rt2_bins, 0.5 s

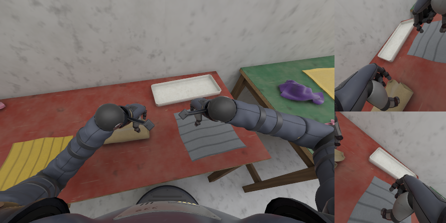R 447 -118 912, 0 0 -100, 99 17 0, 32, tips 15 14 124, 15 80 126, 6 43 75, -10 40 66, -21 39 60. L 416 111 911, -1 0 -100, -96 27 0, 32, tips 15 -14 125, 15 -79 126, 7 -44 74, -10 -40 66, -21 -39 60. Base. Head 0 54. Camera 123 1 1407, 58 0 -81, 0 -100 0

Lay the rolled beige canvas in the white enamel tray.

0 128 128 128 128 128 128 169 128 128 128 128 128 128 128 128 128 128 128 128 128 128 128 128 128 129 128 128 128 169 128 128 128 128 128 128 128 128 128 128 128 128 128 128 128 128 128 151 128 128
